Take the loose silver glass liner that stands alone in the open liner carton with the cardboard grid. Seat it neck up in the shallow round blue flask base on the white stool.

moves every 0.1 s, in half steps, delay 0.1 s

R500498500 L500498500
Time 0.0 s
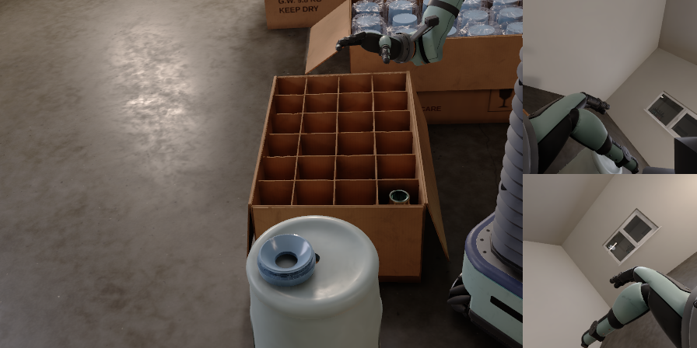C538 R539653534459485410413476544080t513490603i518589604m503590605e612612592 L628653445419493559558505581081t513510603i518411604m503411605e732614448

R502498500502500500500
R502500500504500500500m500499500
R504506502508498501500
R508510503514498502500
R511514505522498503500t500503501i500498501m500499500
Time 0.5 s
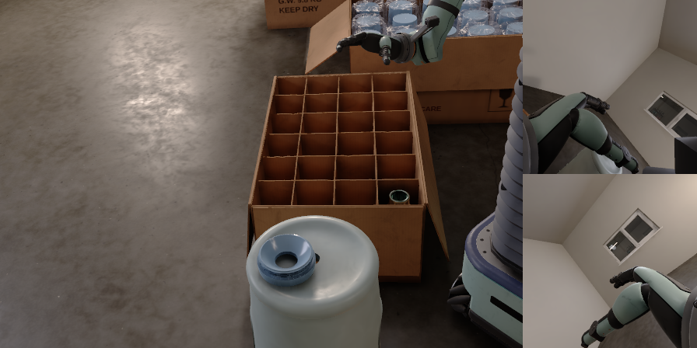C538 R540654534459489409413473542080t513490603i518589604m503589605e612612593 L628653445419493559558505581081t513510603i518411604m503411605e732614448

R513518506528496501500t500501500i500499500
R515524506532496502500t500502501i500498501m500499500
R517528508534496504500m500498500
R517528508536496504500
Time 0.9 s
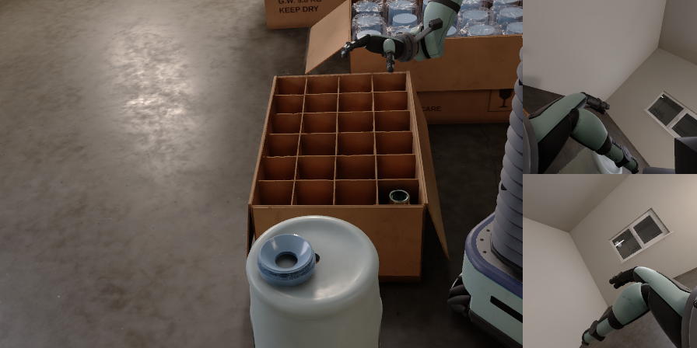C538 R543660535462508408413464533080t513492604i518587605m503588605e613610595 L628653445419493559558505581081t513510603i518411604m503411605e732614448

R517528506538496503500t500501500i500499500m500498500
R517528506538494503500
R519528508536494502500t500501500i500499500m500499500
R519530506536496502500m500499500
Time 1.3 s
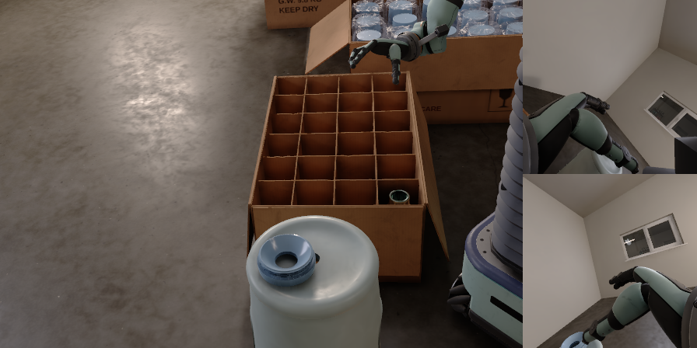C538 R547668537464533413413454518080t513493604i518586605m503586605e615608597 L628653445419493559558505581081t513510603i518411604m503411605e732614448

R519530506538496503500t500501500i500498500m500498500
R517528506538494503500
R518528504538494505500t500502500m500499500
R518530504536496504500m500499500
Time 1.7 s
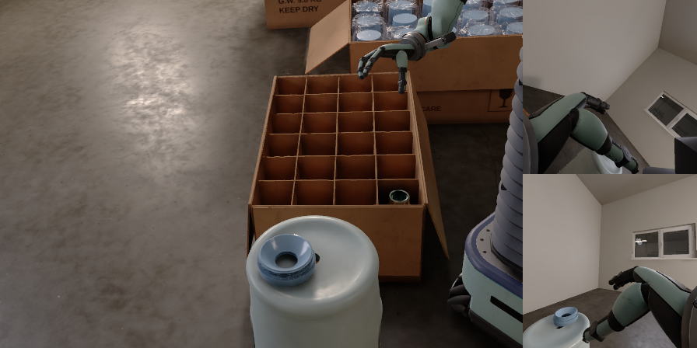C538 R551676539466555424414449501078t513494604i518584605m503584605e619606598 L628653445419493559558505581081t513510603i518411604m503411605e732614448

R520530504536496502500t500502500i500499500m500498500
R520530504538496503500
R518530504538496503500t500501500i500498500m500498500
R518530504536496502500
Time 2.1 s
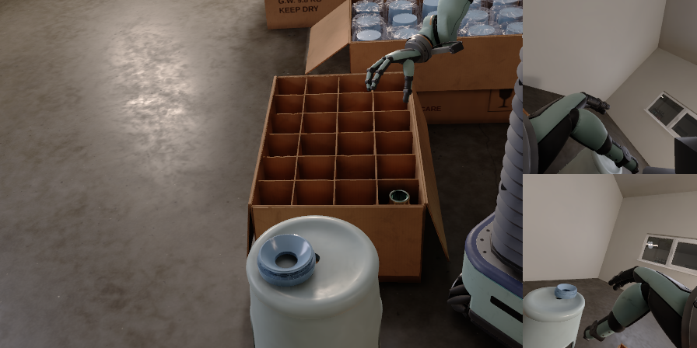C538 R554683540466572439416448486074t513496604i518583605m503583605e623607597 L628653445419493559558505581081t513510603i518411604m503411605e732614448

R518530504536494502500t500501500m500499500
R518530504538494503500i500499500m500499500
R520530504538496503500t500502500i500499500m500498500
R520532504538496503500
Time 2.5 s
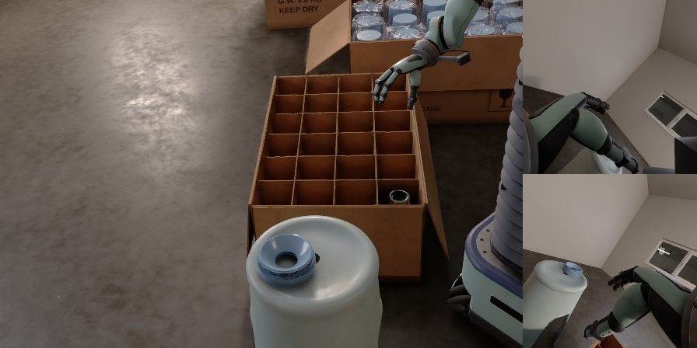C538 R559692542467587463418454466072t513497604i518581605m503582605e632609591 L628653445419493559558505581081t513510603i518411604m503411605e732614448

R520532502538496505500t500502500i500499500m500499500
R518532502536496504500i500499500m500499500
R518532504536496502500t500501500i500498500m500498500
R518532504538496503500
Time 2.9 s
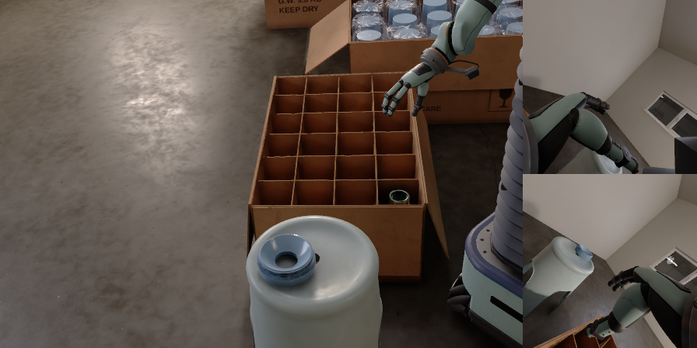C538 R563700544465593487421463452068t513499604i518580605m503580605e639613582 L628653445419493559558505581081t513510603i518411604m503411605e732614448

R518534504538496503500t500501500
R518532502536496502500i500499500
R516528502532496504500t500502500m500499500
R514524502528498503500
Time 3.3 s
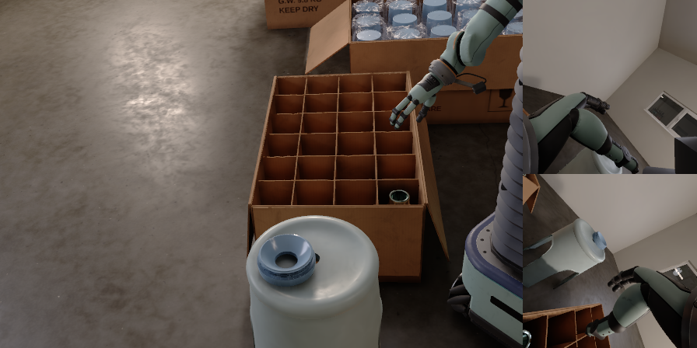C538 R567707546462592512423476440066t513500604i518579605m504579605e645617569 L628653445419493559558505581081t513510603i518411604m503411605e732614448

R512520501522498501500
R508514501516498500500
R504506500510500501500
R502502500
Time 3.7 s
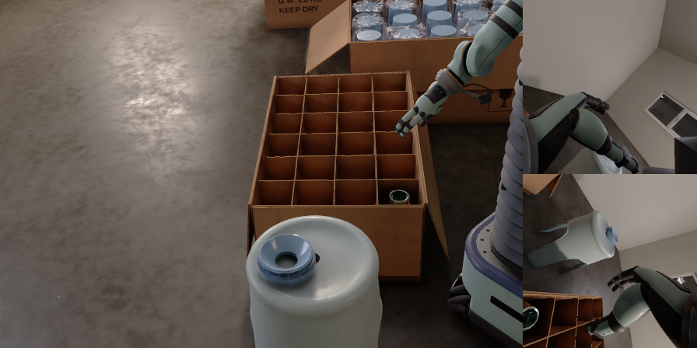C538 R569711547461589524425484436064t513501604i518578605m504578605e647619562 L628653445419493559558505581081t513510603i518411604m503411605e732614448

R502500500502500500500
hold
hold
hold
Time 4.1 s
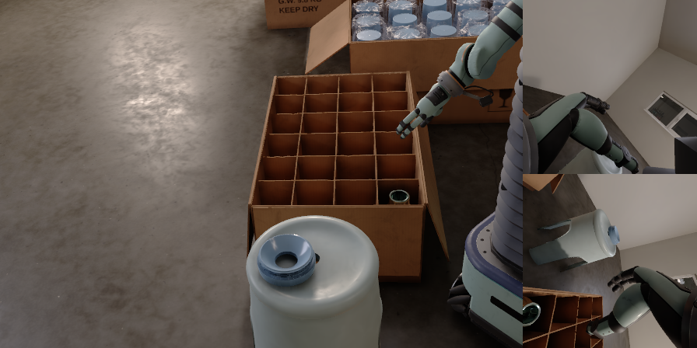C538 R569712547460588526425485436064t513501604i518578605m504578605e647619561 L628653445419493559558505581081t513510603i518411604m503411605e732614448

hold
hold
R498496502
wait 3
R500502500 L500502500
R502514502500500498500e497514506 L500516500e500512482
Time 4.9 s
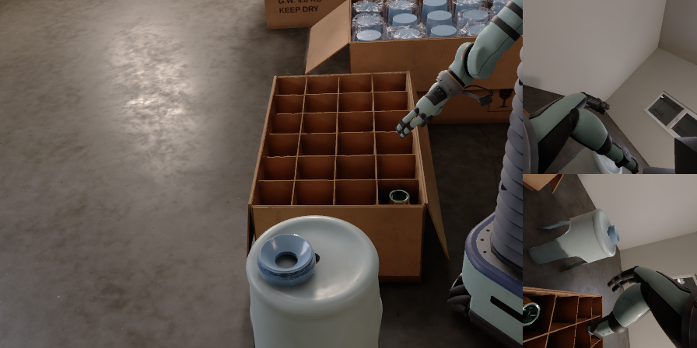C538 R569712547460588526425485436064t513501604i518578605m504578605e647619561 L628653445419493559558505581081t513510603i518411604m503411605e732614448

R504530502e498528504 L502532500e502526470
R502544500e496540498 L500544500502500498500e498536469
R500552500e491544493 L498550500e493540473
R500546500e493542495 L500546500e495540477
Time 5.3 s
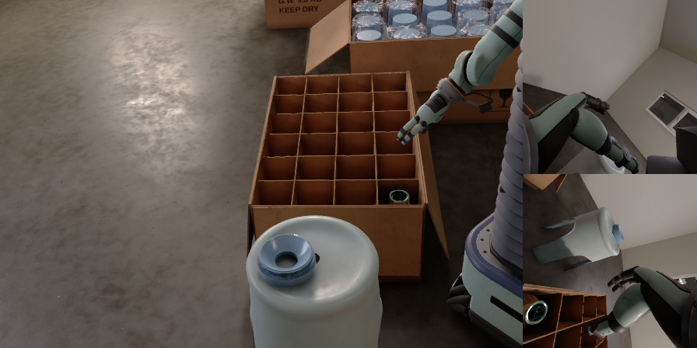C538 R570720547461588526424486436064t513501604i518578605m504578605e645627561 L628662445419494558558503581081t513510603i518411604m503411605e731621441

R500536502500500500500e498538498 L500538502e498536482
R502536502e499536496 L500536502e498536482
R502538500e499538496 L500536500e498536482
R500538500500500500500e497540496 L500536500e496538481
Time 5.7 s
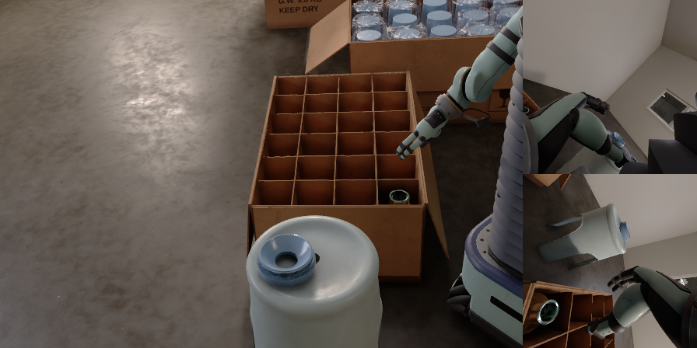C538 R570730548462588526424486436064t513501604i518578605m504578605e645635560 L628672445419494558558503581081t513510603i518411604m503411605e730630437

R498536500e499538496 L500534500e498536482
R496534498e499538496 L500534500e497536479
R496528498e500534498 L500528500498500502500e499534478
R496514498498500502500e506524501 L500514500e501526478
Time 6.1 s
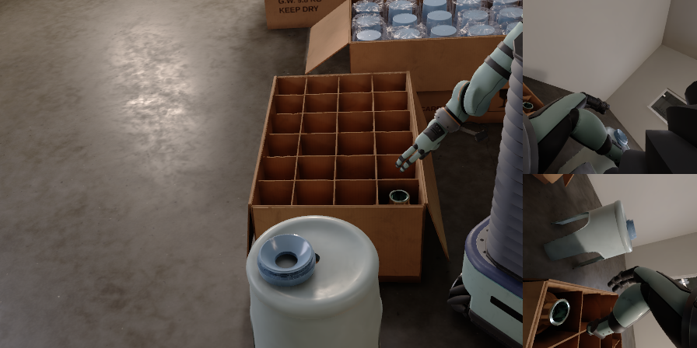C538 R569738547462589526424487436064t513501604i518578605m504578605e644643559 L628680445419494558558503581081t513510603i518411604m503411605e729638433

R498502498 L500500500e500512482
R500498500500500502500 L500494502
hold
hold
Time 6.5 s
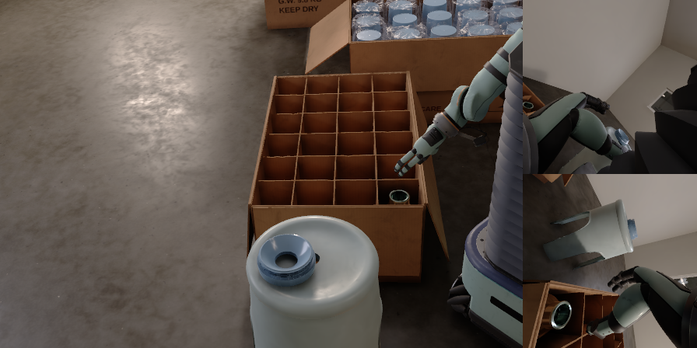C538 R569739547461588526425485436064t513501604i518578605m504578605e645645559 L628681444419494558558505581081t513510603i518411604m503411605e730639430

R500500500
L500500500
R500500502498500498500
R497506506495500493500
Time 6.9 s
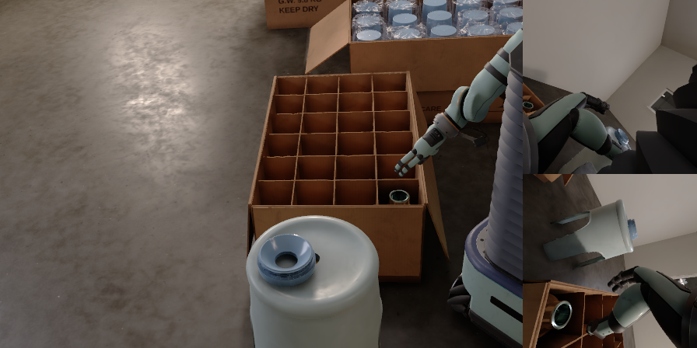C538 R569740547461588526425485436064t513501604i518578605m504578605e645645560 L628681444419494558558504581081t513510603i518411604m503411605e730639430

R495512507493500491500
R493516507492500487500
R491522509488500482500
R487528510485500478500
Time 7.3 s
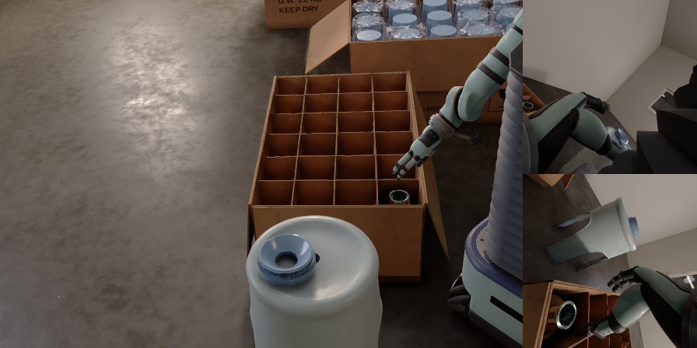C538 R568743548469593521423488437064t513501604i518578605m504578605e638646567 L628681444419494558558504581081t513510603i518411604m503411605e730639430

R484534514483500474500
R486536514481500471500
R486534514481500473500
R486532514485500476500
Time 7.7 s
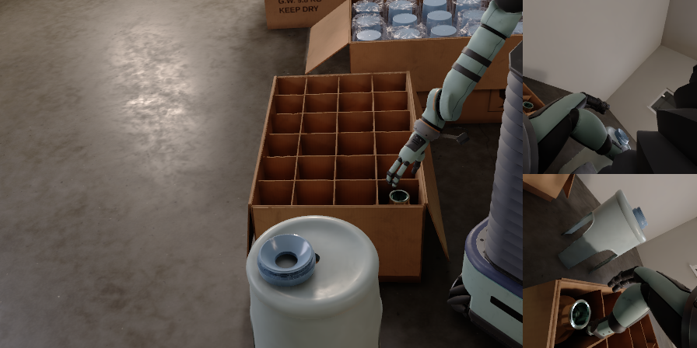C538 R565751550487599508422495438064t513501604i518578605m504578605e619647579 L628681445419494558558504581081t513510603i518411604m503411605e730639430

R490536513488500480500
R493540509492500487500t500502500i500498500m500498500
R497542506
R500542502t500503500i500496500m500496500
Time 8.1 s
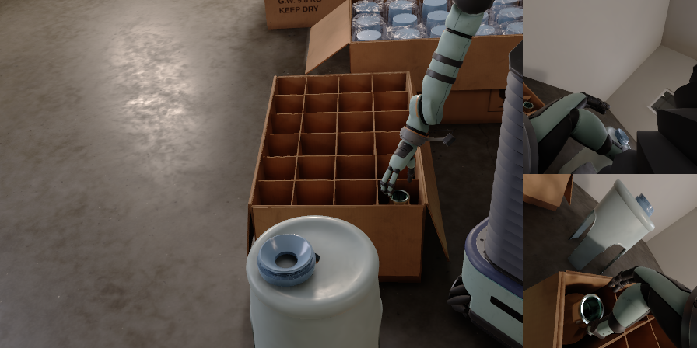C538 R563760552499600500421499438063t513502604i518577605m504577605e604650579 L628681445419494558558504581081t513510603i518411604m503411605e730639430

R500540500500500498500t500507500i500496500m500498500
R500534498t499503500i500498500
R502524498t500504500i500497500m500499500
R502514500t499500500m500497500
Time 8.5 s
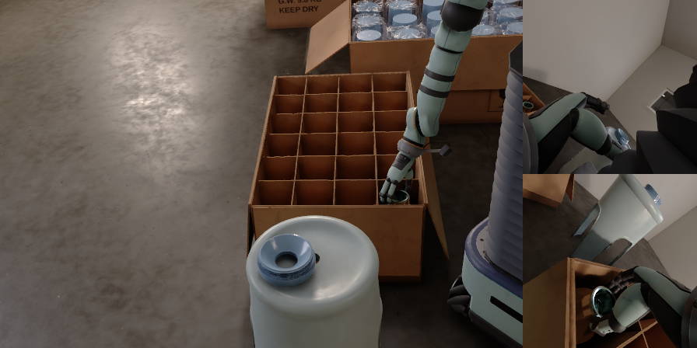C538 R563768552500600500421500438055t513506604i517574605m504575605e598655572 L628681445419494558558504581081t513510603i518411604m503411605e730639430

hold
Rm500498500
R500498500
Rt500505500i500495500m500496500
Rt500506500m500495500
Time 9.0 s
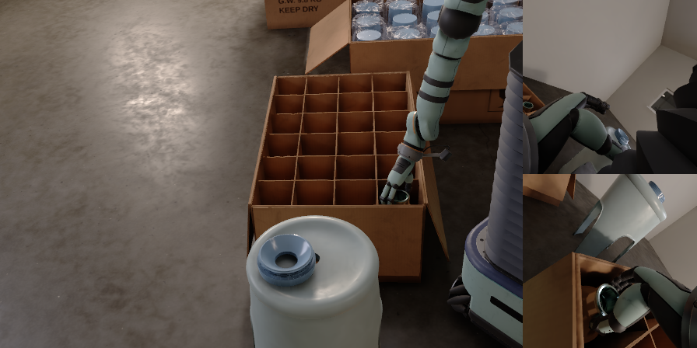C538 R563770552500600500421500438053t512506604i517572605m504572605e597656569 L628681445419494558558504581081t513510603i518411604m503411605e730639430

Ri500494500m500495500
Rt500501500i501500500m500495500
Rm500495500
Rt500503500i500498500m500499500
Rt501514499i499491499m500497499
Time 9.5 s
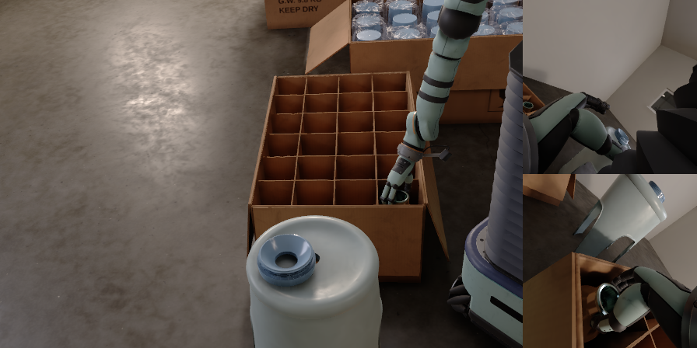C538 R563770552500600500421500438045t512509604i518568605m504567605e597656569 L628681445419494558558504581081t513510603i518411604m503411605e730639430

Rt502525496i499485498m500494498
Rt502529494i499482497m500491498
hold
Rt502528493i500481496m500490497
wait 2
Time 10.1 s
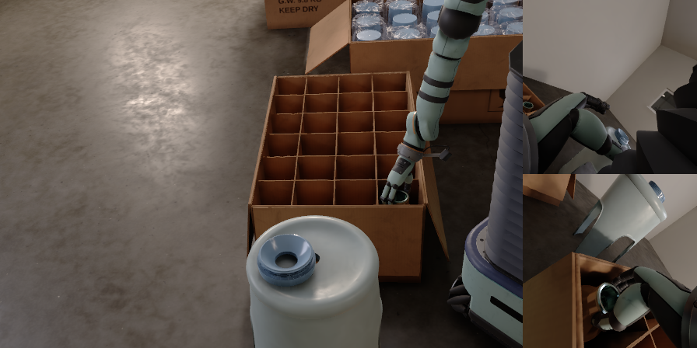C538 R563770552500600500421500438042t512511604i518567605m503566605e597656569 L628681445419494558558504581081t513510603i518411604m503411605e730639430

R502490500
R502482500
R500466500
R500450500
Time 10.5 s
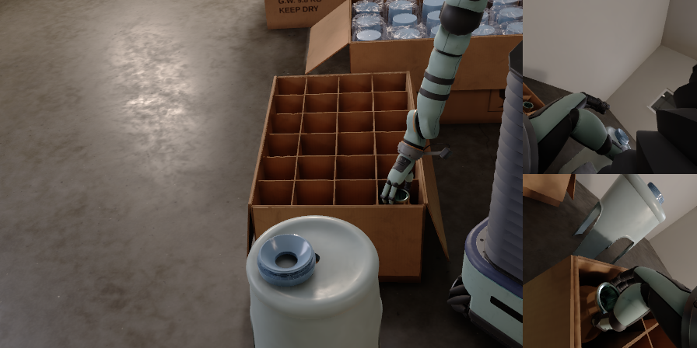C538 R563767552500600500421500438041t512512604i519567605m503565604e600654574 L628681445419494558558504581081t513510603i518411604m503411605e730639430

R500432500m501492499
R500418500
R500406500
R500398498
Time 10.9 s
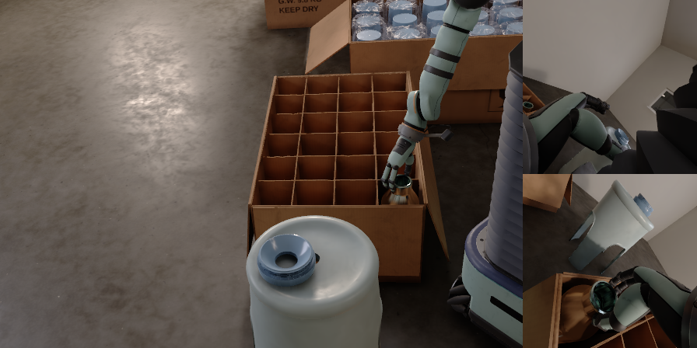C538 R563750552501600501421501438040t511512604i519568605m503563605e610643587 L628681445419494558558504581081t513510603i518411604m503411605e730639430

R500394500
R500396498t504528493i498480496m500495498
R500396498
R500396498
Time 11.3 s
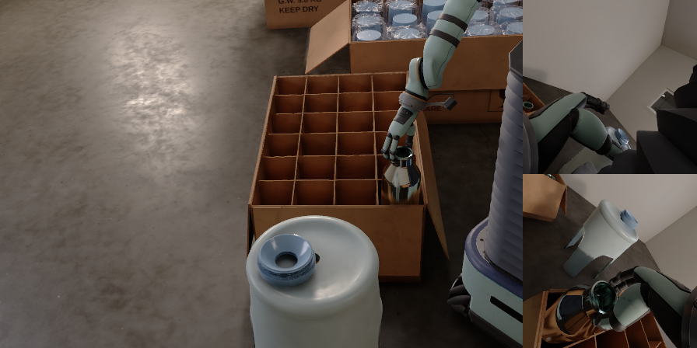C538 R563728552500600501421501438040t512512604i519568605m503563605e618629597 L628681445419494558558504581081t513510603i518411604m503411605e730639430

R500396498e527440528
R500398498
R502406500
R502416500
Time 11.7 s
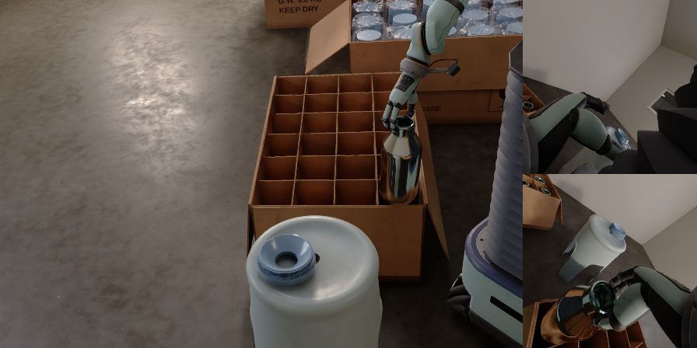C538 R563709552500600500421501438040t512512604i519568605m503563604e623618601 L628681445419494558558504581081t513510603i518411604m503411605e730639430

R500430500
R500444498
R502462500
R502476500
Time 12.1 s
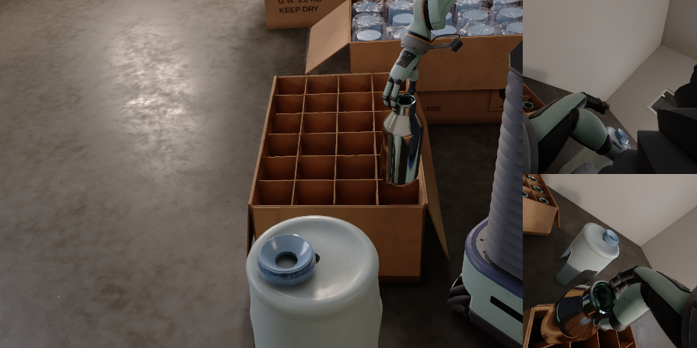C538 R563694552500600500421500438040t512512604i519568605m503563604e625607605 L628681445419494558558504581081t513510603i518411604m503411605e730639430

R500486500
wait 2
R502496500
hold
R502500500
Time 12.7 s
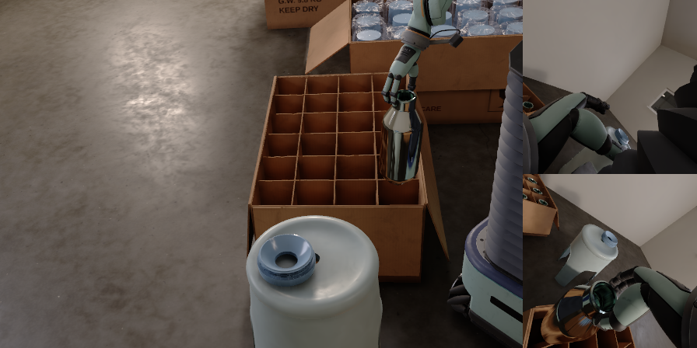C538 R563693552500600500421500438040t512512604i519568605m503563604e625606606 L628681445419494558558504581081t513510603i518411604m503411605e730639430

R504508500
R506520499
R506530499
R506536501
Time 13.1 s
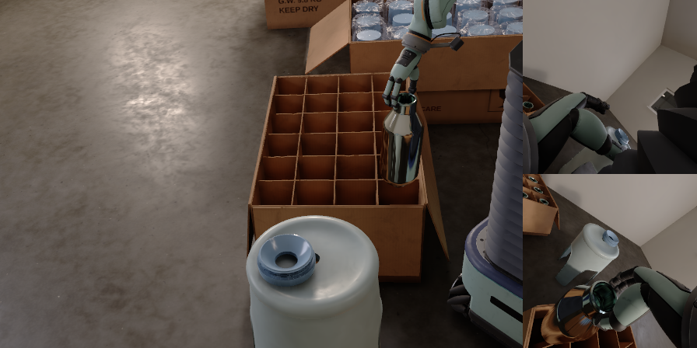C538 R564696552500600500421500438040t512512604i519568605m503563604e625608605 L628681445419494558558504581081t513510603i518411604m503411605e730639430

R506542501
R504546500
R502548500
R500550500t505528493i498479496m501495500
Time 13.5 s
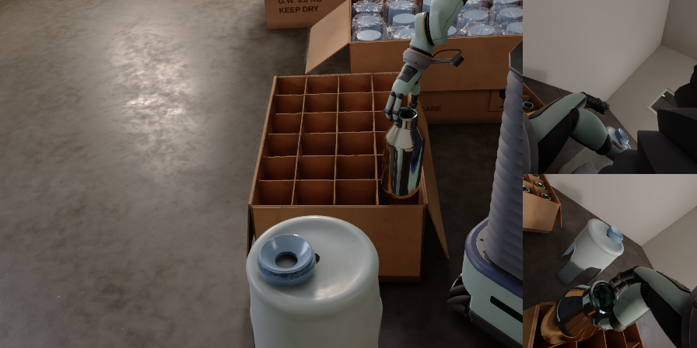C538 R564708552500600500421500438040t512512604i519568605m503563604e624617602 L628681445419494558558504581081t513510603i518411604m503411605e730639430

R500554502
R500562504
R498570504
R496576503
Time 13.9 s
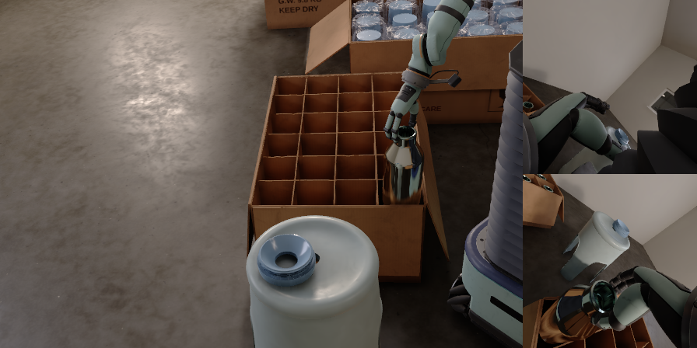C538 R564722552500600500421500438041t514512605i518568605m503563605e620627598 L628681445419494558558504581081t513510603i518411604m503411605e730639430

R498580504
R498582504t501527493
R498580502
R498578502
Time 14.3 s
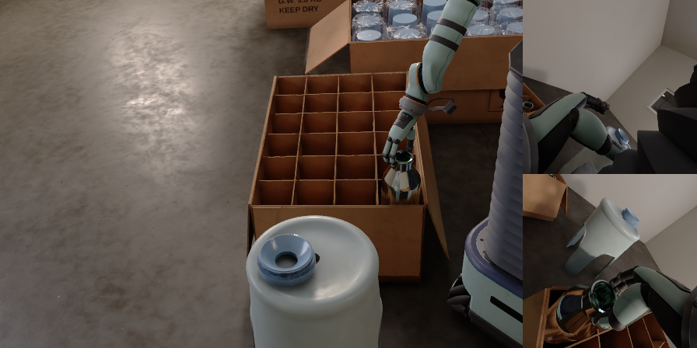C538 R563742553500600500421500438041t514512604i518568605m503563605e612638591 L628681445419494558558504581081t513510603i518411604m503411605e730639430

R498574504
R498564504
R500554502
R502546502
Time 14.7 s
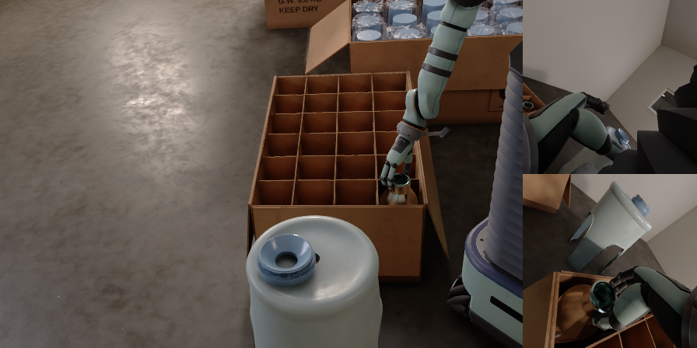C538 R562758553500600499421500438041t513512604i518568605m503563605e603648581 L628681445419494558558504581081t513510603i518411604m503411605e730639430

R500538502
R500528502
R500520500
R500514500
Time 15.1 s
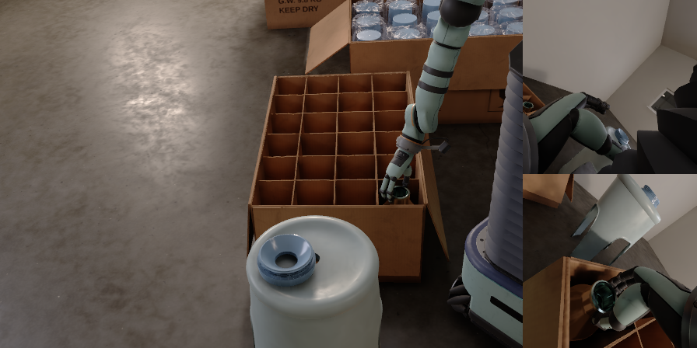C538 R562767554500600500421500438041t513512604i518568605m503563605e597654573 L628681445419494558558504581081t513510603i518411604m503411605e730639430

R500510502t501521496i499484498m501496499
Rt500507500i499494500m500499500
R502498500t500499500i500501500m500501500
Rt500499500i500501500m500501500
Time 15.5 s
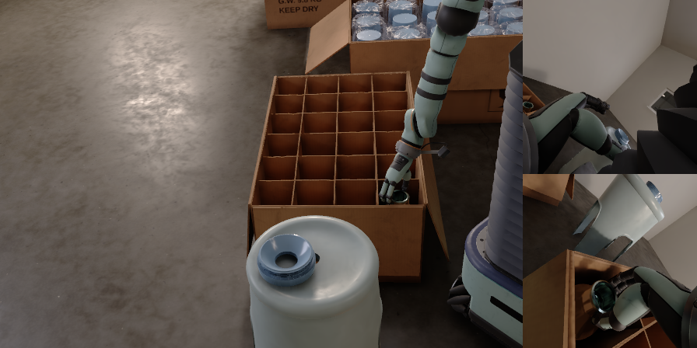C538 R562769554500600500421500438042t513511605i518569606m503564606e596655571 L628681445419494558558504581081t513510603i518411604m503411605e730639431

Rt500499500i500502500m500502500
Rt500498500i500502500m500503500
Rt500494500i500506500m500508500
Rt500492500i500509500m500510500
Rt500494500i500506500
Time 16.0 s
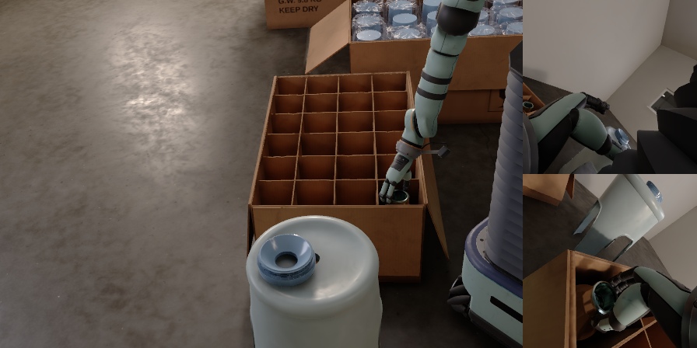C538 R562769554500600500421500438052t513507605i518574606m503569606e596655571 L628681445419494558558504581081t513510603i518411604m503411605e730639430

Ri500501500
Ri500497500
hold
hold
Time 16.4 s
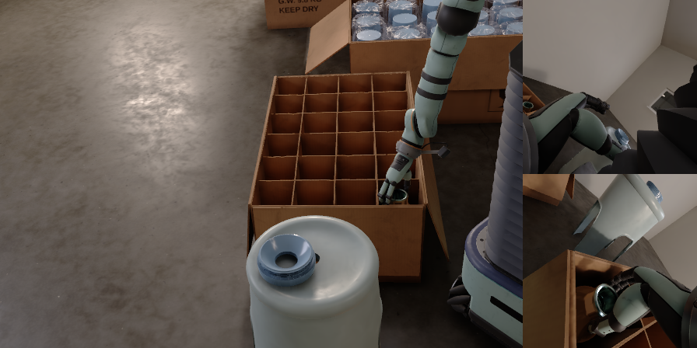C538 R562769554500600500421500438061t513502605i518576606m503575606e596655571 L628681445419494558558504581081t513510603i518411604m503411605e730639430

R500500498i500501500
R500502496t500507500i499497500m500497499
R500502496t500501500i500499500m500498500
R502502498t500501500i499500500m500499500
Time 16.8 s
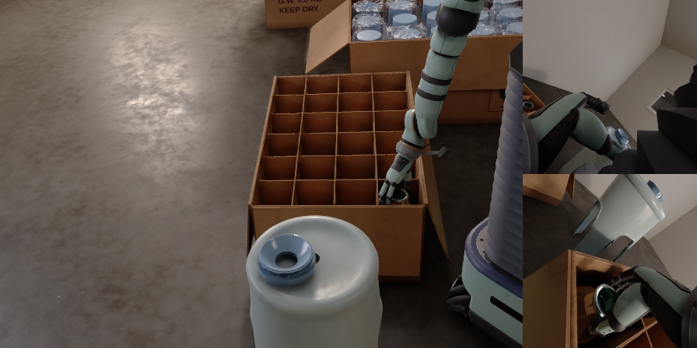C538 R562770553500600500421500438057t513505605i518575606m503574605e596656569 L628681445419494558558504581081t513510603i518411604m503411605e730639430

Rt501512500i500492500m500495500
Rt501524497i500485499m500491499
R500498500t500499500i500500499m500498500
Ri500502500m500499500
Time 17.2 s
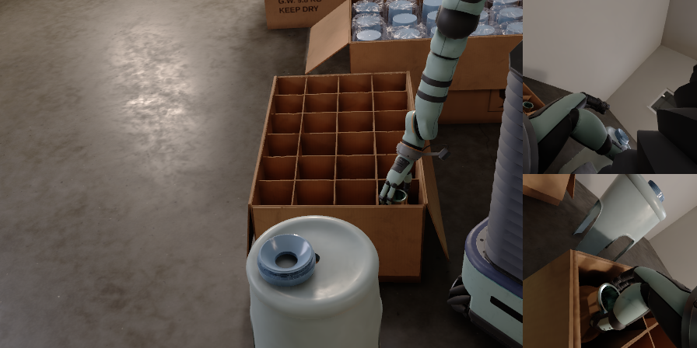C538 R563770553500600500421500438044t513513605i518570606m503569605e595656569 L628681445419494558558504581081t513510603i518411604m503411605e730639430

Rt500510498i500493499m500497499
Rt502525495i500484498m500492498
Rt503535491i499478496m500489498
Rt503530491
